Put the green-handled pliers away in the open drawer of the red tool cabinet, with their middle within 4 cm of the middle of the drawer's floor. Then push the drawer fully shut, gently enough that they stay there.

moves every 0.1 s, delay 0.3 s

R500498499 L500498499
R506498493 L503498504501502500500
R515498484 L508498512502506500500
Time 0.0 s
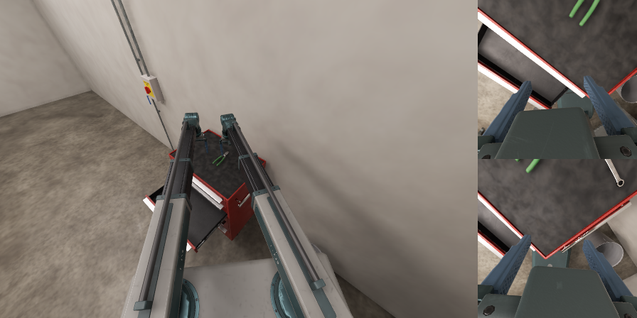C547 R484677427500600499600500510080e492614404 L436677432500600500599500510080e440614406

R524498474 L514498520504510500500
R531498467 L517497526505513500500
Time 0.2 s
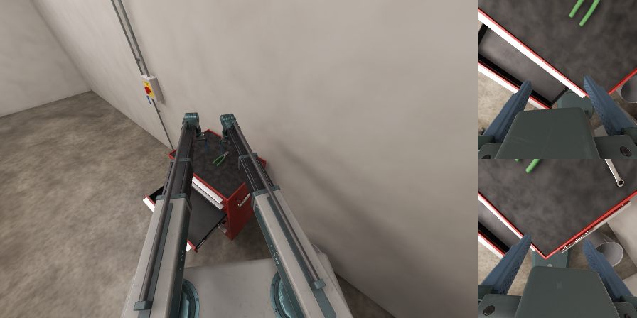C547 R485677426500600499600500510080e493614403 L436677433500600500600500509080e440614407

R535498463 L519497530505514500500
R536498462 L520497531505515500500
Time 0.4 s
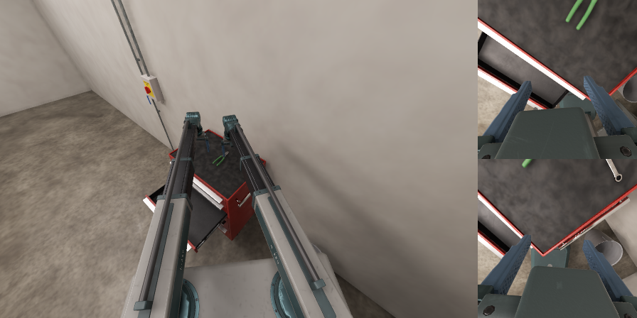C547 R492677419500600499600500510080e497614397 L440677439500600504600500499080e442614410

R532498466 L518497528505514499500
R527498471 L515497523504511499500
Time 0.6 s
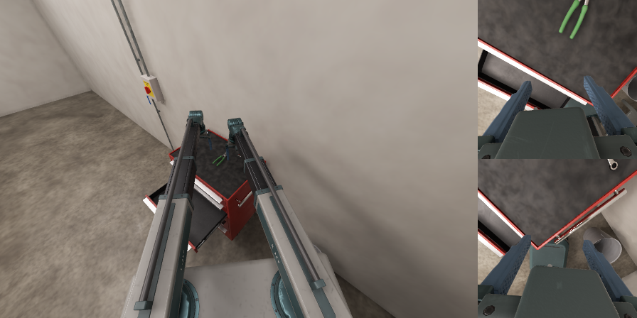C547 R497677413500600499600500510080e504614389 L443677444501600507600500491080e445614414

R524498475 L513497520504510499500
R526498472 L515497523504511499500
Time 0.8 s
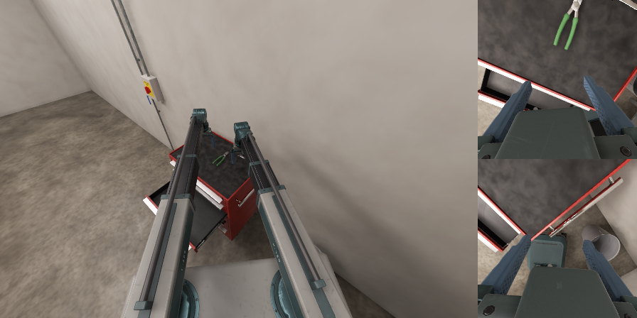C547 R505677406499600499600501510080e510614381 L447677451502599510598500480080e448614419

R531498467 L517496527505513498500
R534498463 L519496529505514498500
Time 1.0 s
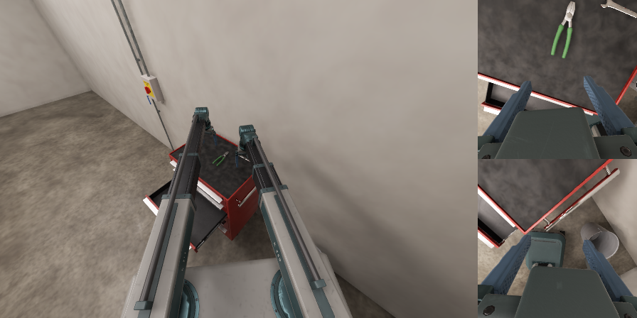C547 R512677399499600499600501510080e515614376 L451676457504599513595500470080e450614422

R535498463501500499500 L520496530505515498500
R535498463 L518496527504513498500
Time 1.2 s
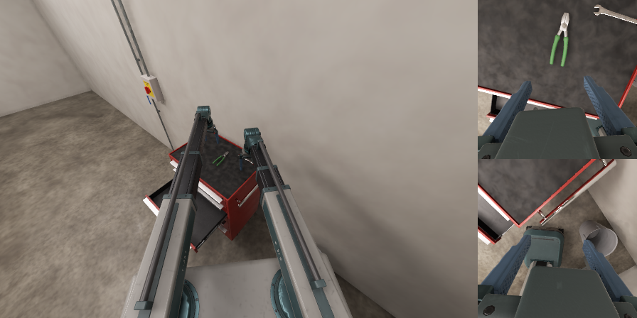C547 R517677393499600499600501510080e521614369 L454676462506599515593500463080e452614426

R535498463 L514496521503510497500
R531498466 L509496513503507498500
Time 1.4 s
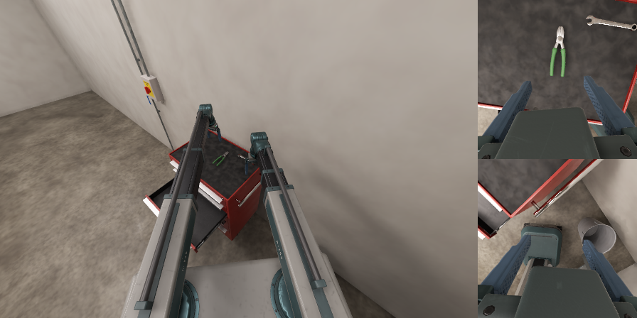C547 R524677385500600500600500510080e527614360 L458676469509598518588500452080e454614432

R525498472
R516498482
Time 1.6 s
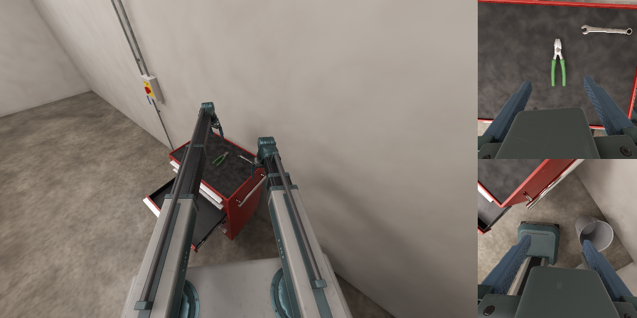C547 R534677375500600500600500510080e534614352 L462675475513597519583500444080e454614436

hold
R501499499
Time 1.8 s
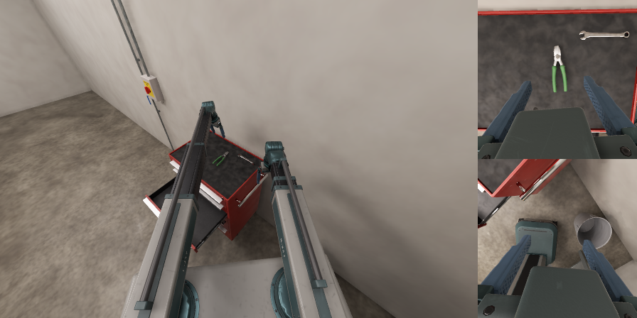C547 R538677371500600500600500510080e538614346 L462675476514597520582500443080e455614437

hold
hold
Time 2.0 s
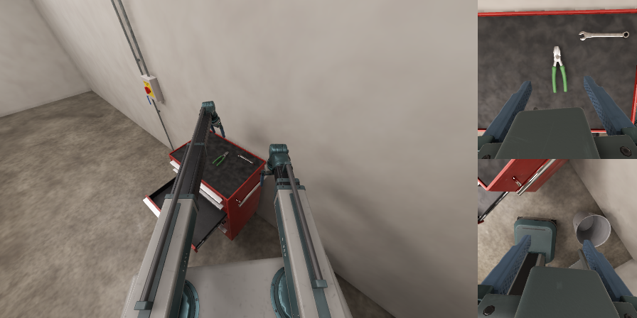C547 R540677370500600500600500510080e540614344 L462675476514597520582500443080e455614437

hold
L500498499
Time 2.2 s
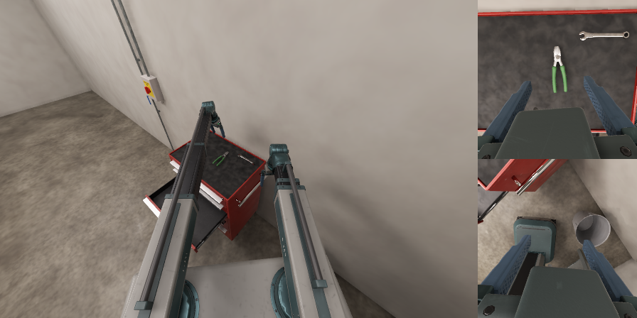C547 R540677370500600500600500509080e540614344 L462675476514597520582500443080e455614437

R499502498e500503501 L500501499e500503502
R500507498e500508501 L500507499e500508502
R500513499e500514501 L500512499e500514501
R500517499e500518502 L500517499e500518502
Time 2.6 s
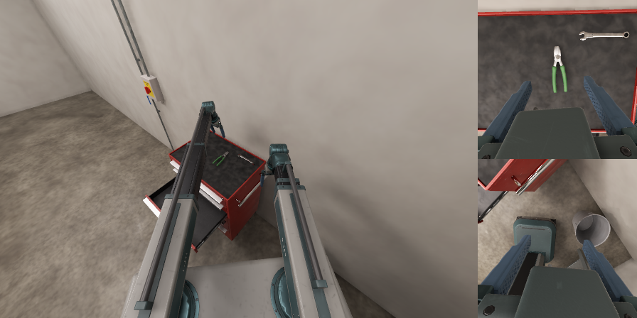C547 R540677370500600500600500510080e540614344 L462675476514597520582500443080e455614437

R500522499e500521501 L500521499e501521502
R500526499e500522501 L500526499e501522504
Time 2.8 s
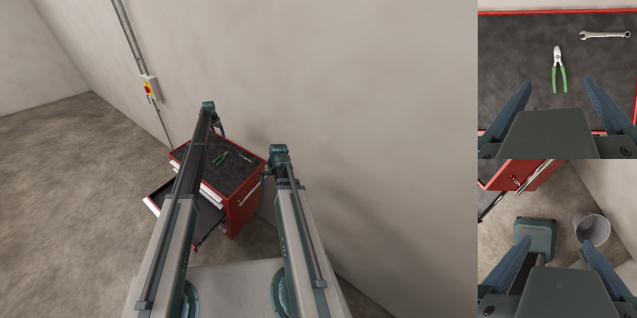C547 R540677370500600500600500510080e540614344 L462675476514597520582500443080e455614437

R500527499e500522501 L500527499e501522504
R500526499e500521501 L500525499e500521502
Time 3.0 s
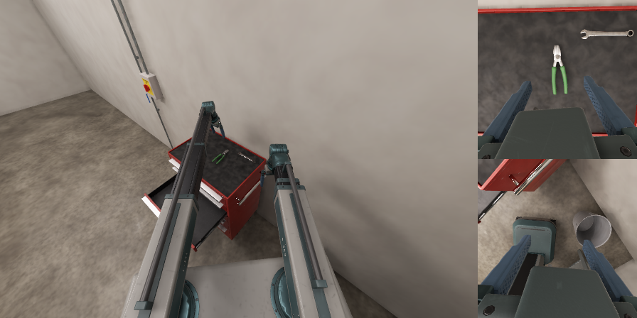C547 R540677370500600500600500510080e540614344 L462675476514597520582500443080e455614437

R500527499e500521501 L500526498e500521501
R500526499e500521501 L500525498e500521501
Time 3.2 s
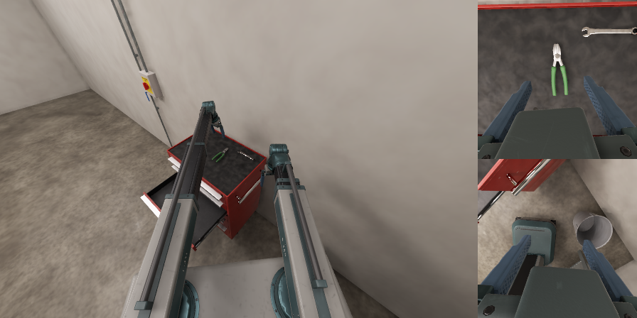C547 R540677370500600500600500510080e540614344 L462675476513597519582500443080e455614438

R499526499e500521501 L500525499e500521502
R499527499e500521501 L500526499e500521502
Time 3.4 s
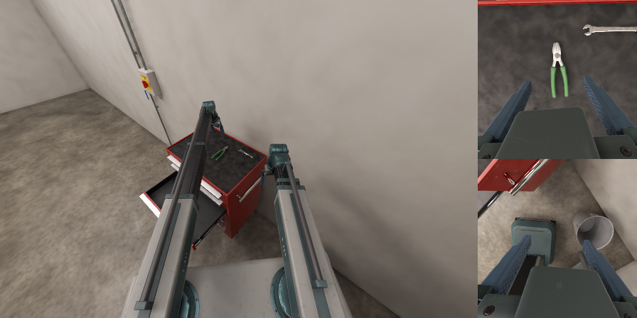C547 R540677370500600500600500510080e540614344 L462675476513597519582500443080e455614438

R500527499e500521501 L499526499e500521502
R500526499e500521501 L499525499e500521502
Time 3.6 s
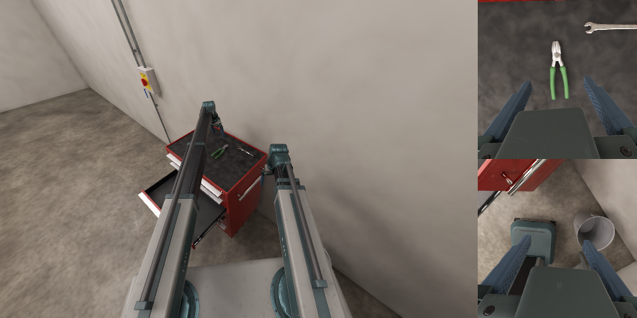C547 R540677370500600500600500509080e540614344 L462675476513597519582500443080e455614438

R500527499e500521501 L500525499e500521502
R500527499e500521501 L500525499e500521502
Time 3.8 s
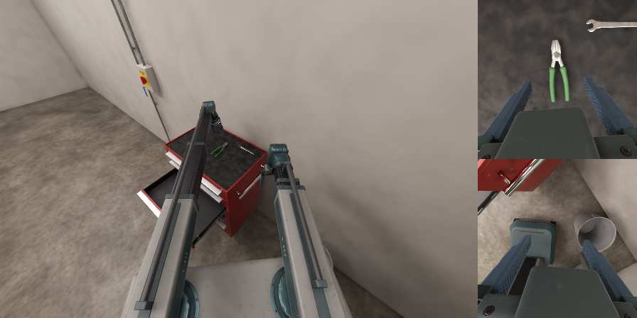C547 R540677370500600500600500509080e540614344 L462675476513597519582500443080e455614438

R500527498e500521501 L500526499e500521502
R500527498e500521501 L500526499e500521502
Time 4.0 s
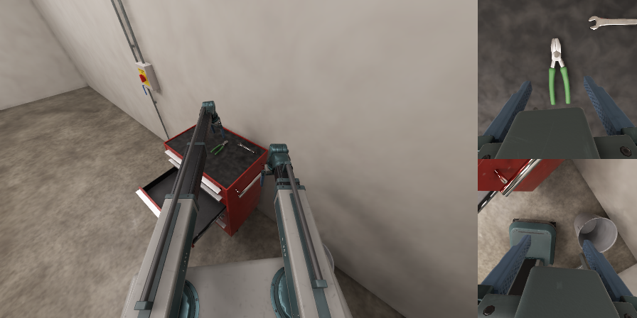C547 R540677370500600500600500509080e540614344 L462675476513597519582500443080e455614438

R500526499e500521501 L500525499e500521502
R500525499e500521501 L500524499e500521501
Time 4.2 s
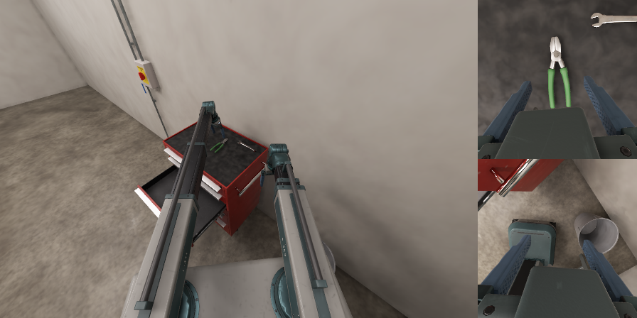C547 R540677370500600500600500510080e540614344 L462675476513597519582500443080e455614438

R500521499e500521501 L500520499e499521499
R500515499e500517501 L500514499e498517499
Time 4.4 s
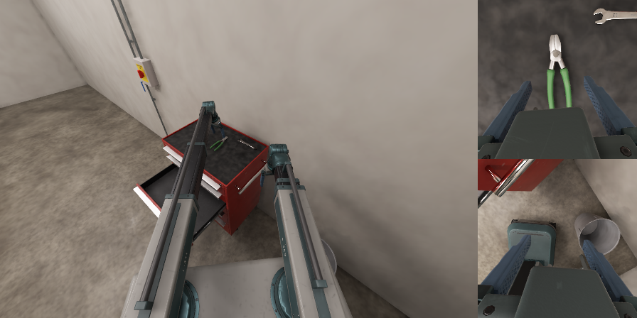C547 R540677370500600500600500510080e540614344 L462675476513597519582500443080e455614438

R500507499e500508501 L499506499e499508500
hold
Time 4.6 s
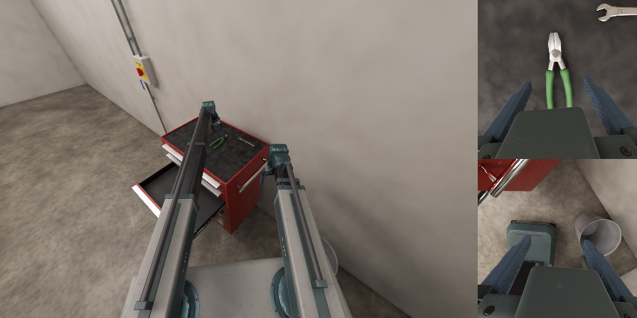C547 R540677370500600500600500510080e540614344 L462675476514597520582500443080e455614437

hold
hold
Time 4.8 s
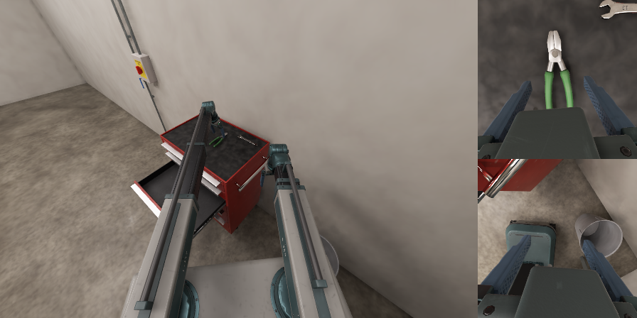C547 R540677370500600500600500510080e540614344 L462675476514597520582500443080e455614437

hold
R499500499 L500500499
R499507499e500508501 L500506499e500508501
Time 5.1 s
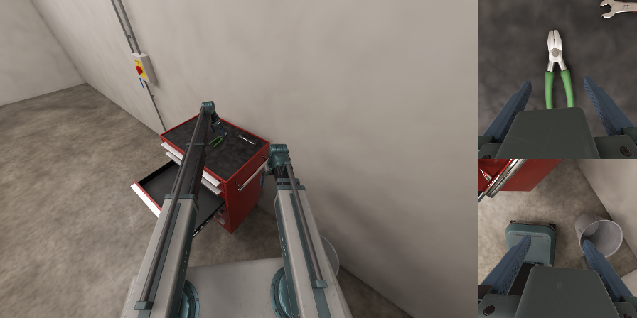C547 R540677370500600500600500510080e540614344 L462675476514597520582500443080e455614437

R500515499e500516501 L500515499e500516501
R500520499e500521501 L500520499e500521501
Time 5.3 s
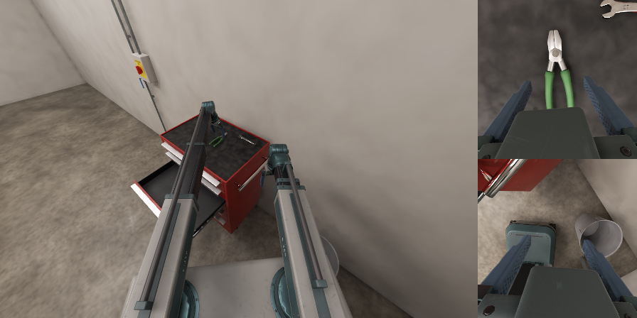C547 R540677370500600500600500509080e539614344 L462675476514597520582500443080e455614437

R500519499e500521501 L500519499e500521501
R500513499e500515501 L500513499e500515501
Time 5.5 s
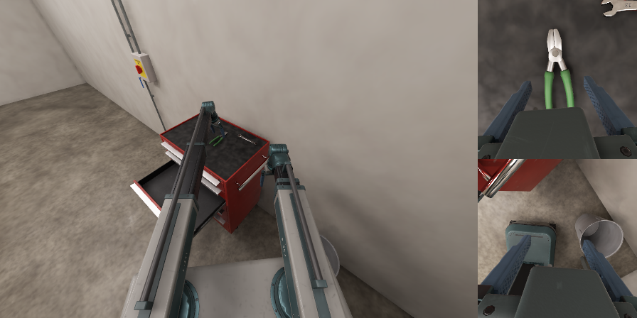C547 R540677370500600500600500509080e539614344 L462675476514597520582500443080e455614437

hold
R500499499
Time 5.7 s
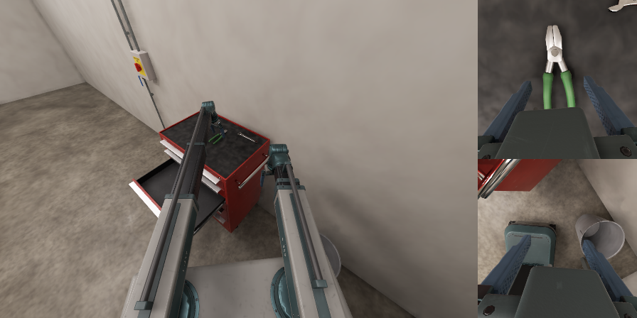C547 R540677370500600500600500509080e539614344 L462675476514597520582500443080e455614437

hold
hold
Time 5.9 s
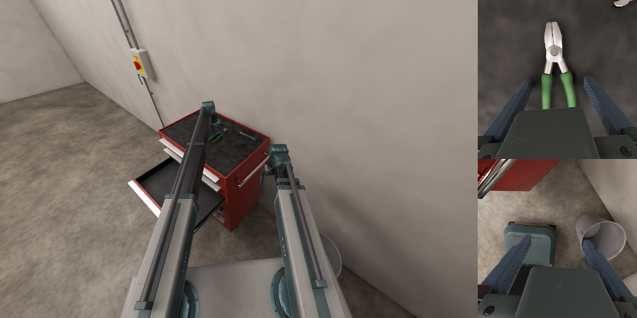C547 R540677370500600500600500510080e539614344 L462675476514597520582500443080e455614437

L500498499500500500460
L500498499500500500460
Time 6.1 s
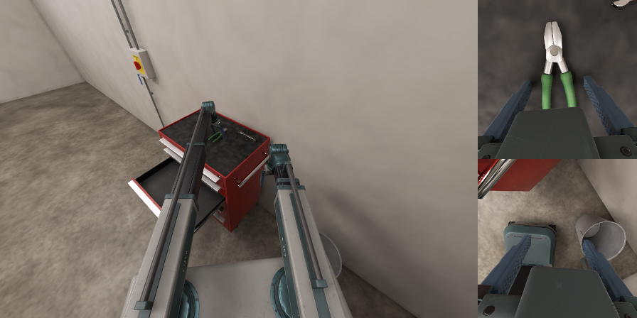C547 R540677370500600500600500509080e540614344 L462675476514597520582500443080e455614437

L500498499500500500460
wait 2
L500498499500500500460
L500498499500500500460
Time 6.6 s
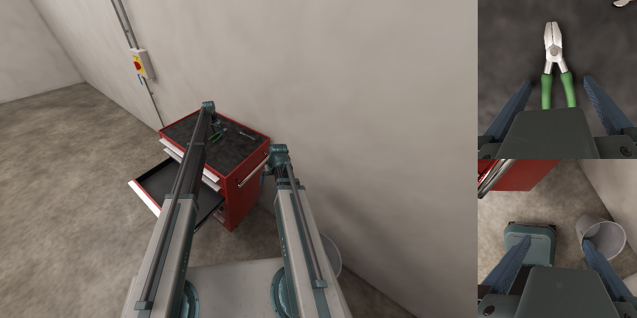C547 R540677370500600500600500509080e540614344 L462675476514597520582500443076e455614437

L500498499500500500490
L500498499500500500490
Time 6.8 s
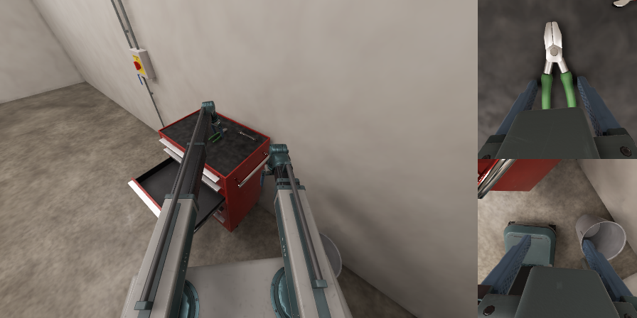C547 R540677370500600500600500509080e540614344 L462675476514597520582500443049e455614437

L500498499500500500490
hold
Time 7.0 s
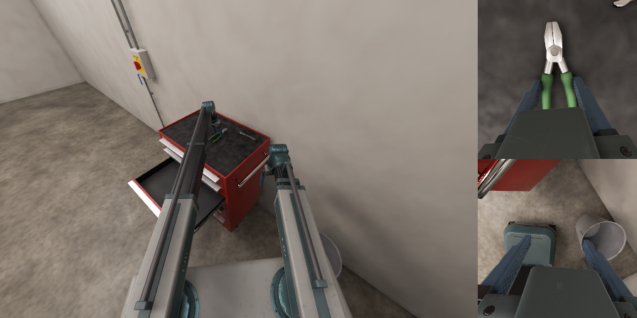C547 R540677370500600500600500510080e539614344 L462675476514597520582500443049e455614437

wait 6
R500496499 L500495499
R500489499e500490501 L500488499e500490500
R500481499e500483501 L500480499e500483500
R500476499e500479501 L500475498e500479499
R500476499e500478501 L500475498e500478500
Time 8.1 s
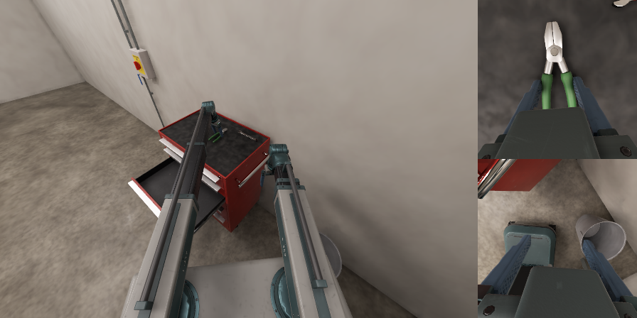C547 R540677369500600500600500510080e540613344 L462675476514597520582500443049e455613437

R500481499e500483501 L500480499e500483500
R500490499e500491501 L500489499e500491501
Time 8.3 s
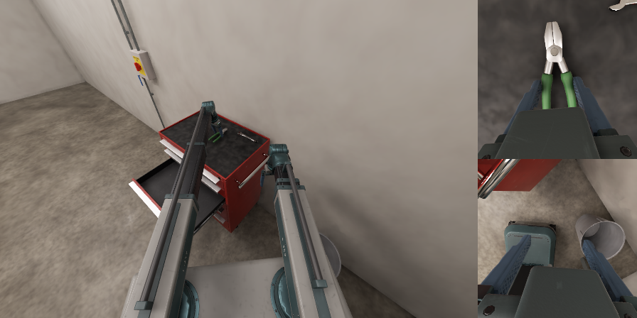C547 R540677370500600500600500510080e540613344 L462675476514597520582500443049e455613437

hold
L500498499
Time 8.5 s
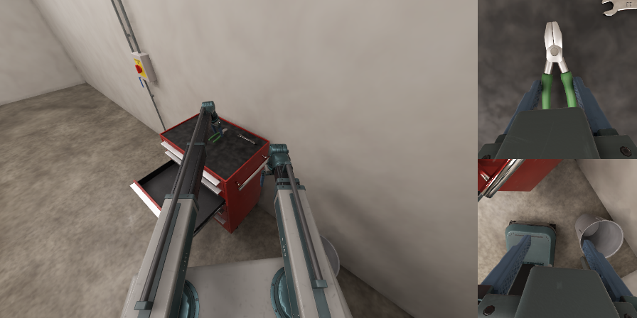C547 R540677370500600500600500510080e540613344 L462675476514597520582500443049e455613437

hold
hold
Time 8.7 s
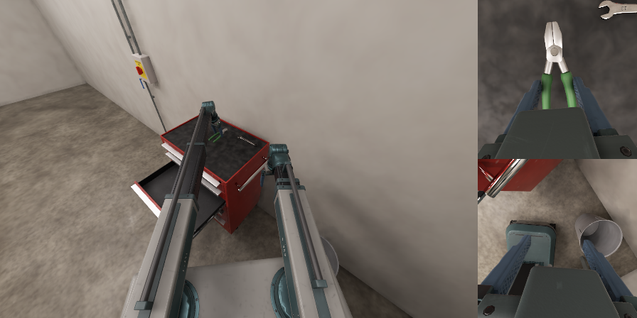C547 R540677370500600500600500510080e540614344 L462675476514597520582500443049e455614437

L491497490
L481497481500501500500
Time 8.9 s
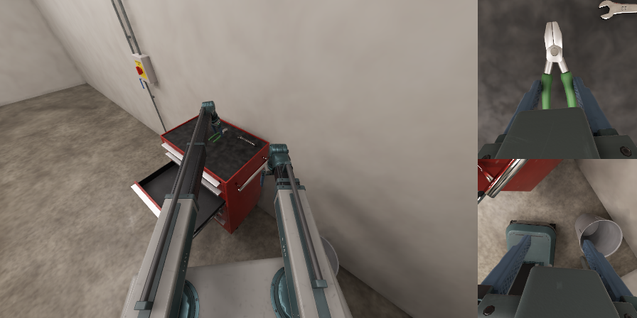C547 R540677370500600500600500510080e540614344 L462675476514597520582500443049e455614437

L472497472
L468497466500501500500
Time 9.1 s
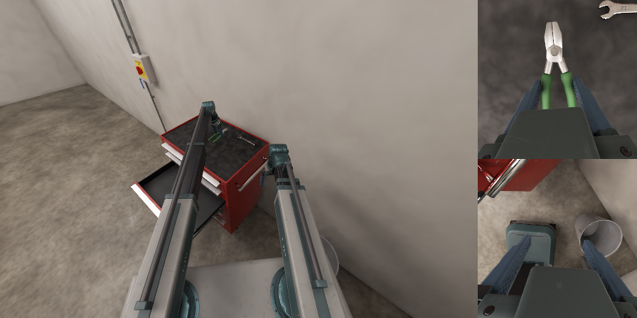C547 R540677370500600500600500509080e539614344 L461675474514597520582500443049e453614436

L466497464500501500500
L466497465
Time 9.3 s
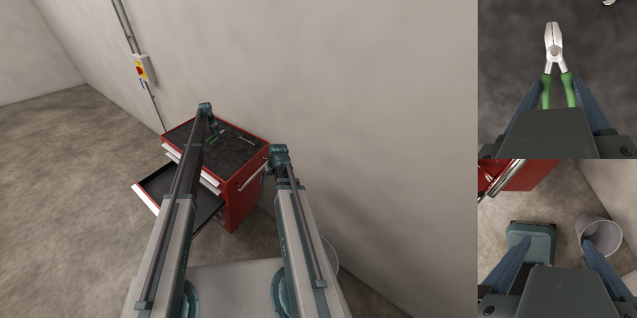C547 R540677370500600500600500510080e540614344 L455675468514597520582500442049e448614430

L465497465500501500500
L465498465500502501500
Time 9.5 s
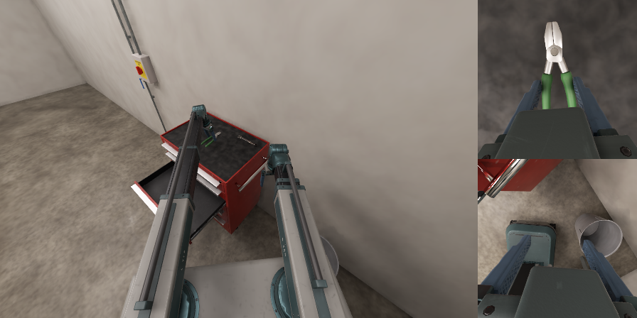C547 R540677370500600500600500509080e540614344 L448675461514597520581500442049e441614422

L466498465
L466498465499501500500
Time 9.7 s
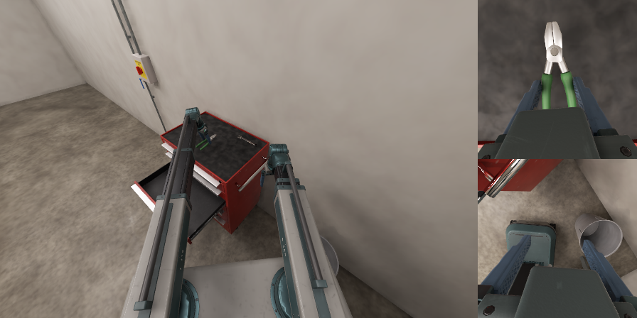C547 R540677370500600500600500509080e540614344 L440675453515597520581500441049e435614415

L465498464
L466498465500501500500
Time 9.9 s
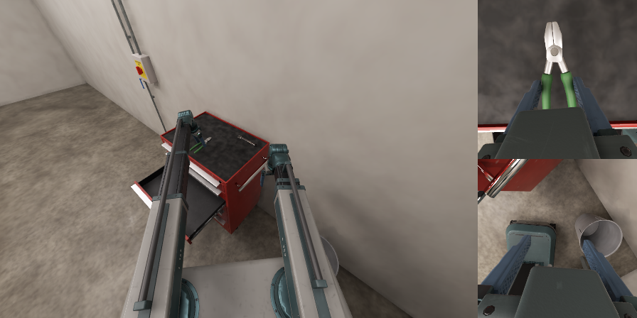C547 R540677370500600500600500509080e540614344 L432675446514597520580500440049e429614408

L466497465
L466498465500501501500
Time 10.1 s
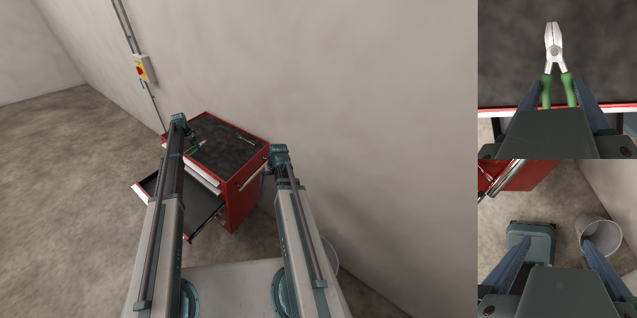C547 R540677370500600500600500510080e540614344 L424675438515597519580500440049e422614401

L466498465500502501500
L466498465
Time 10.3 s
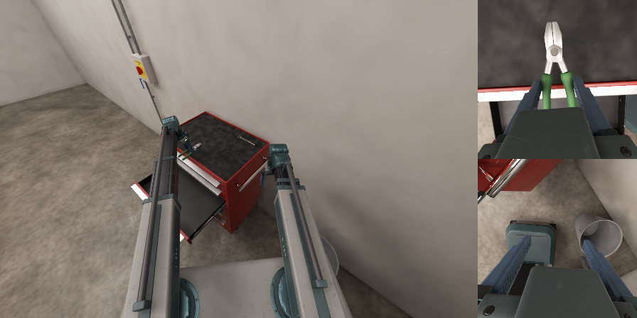C547 R540677370500600500600500510080e540614344 L417675430515597519579500439049e415614393

L466498465499501500500
L467498466
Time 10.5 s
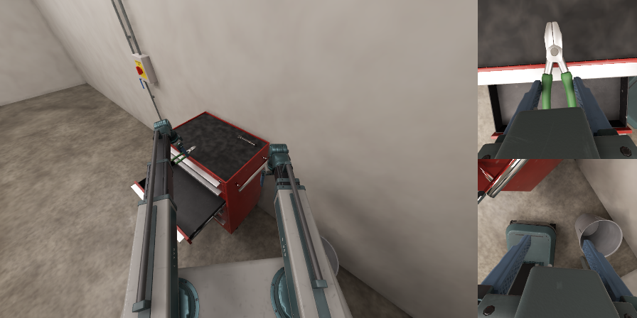C547 R540677370500600500600500510080e540614344 L407675421515597519578500438049e409614386

L472498471500501500500
L479498477
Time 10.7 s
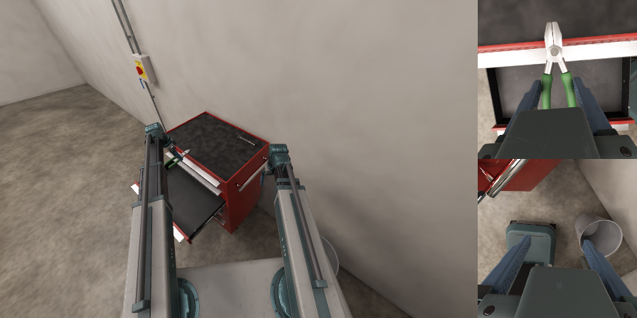C547 R540677370500600500600500510080e540614345 L402675415515597519578500437049e403614379

L489498487
hold
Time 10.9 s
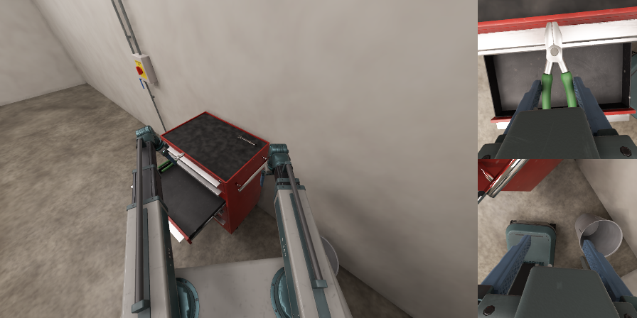C547 R540677370500600500600500510080e540614345 L394675407516597519577500437049e397614373

hold
hold
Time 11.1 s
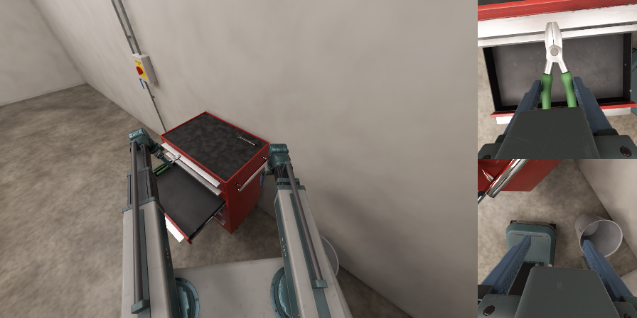C547 R540677370500600500600500510080e540614345 L392675405516597519577500437049e395614371

hold
R500501499 L500500499
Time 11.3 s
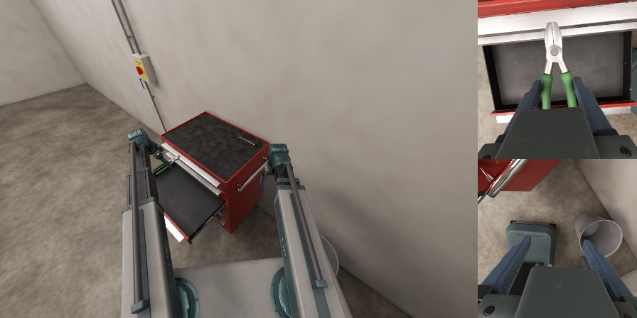C547 R540677370500600500600500509080e540614345 L392675405516597519577500437049e395614371

R500504499e500506501 L500503499e500506500
R500508499e500510501 L500508499e500510500
R501513499e500514500 L501512499e500514500
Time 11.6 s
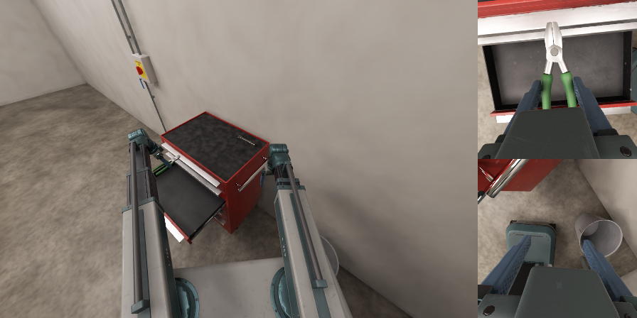C547 R540677370500600500600500510080e540614345 L392675405516597519577500437049e395614371

R501516499e500518501 L501515499e500518500
R500519499e500519501 L500518499e501519500
